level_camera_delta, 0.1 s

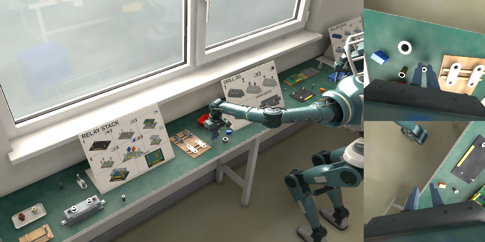R 994 1099 1837, 0 100 0, -99 -1 15, 28. L 174 1197 1402, -1 100 -1, -83 -1 -56, 12. Base. Camera 1229, 0 61 79, 100 0 0

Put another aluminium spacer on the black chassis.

R500500500 L512469508500500500495 B500500500
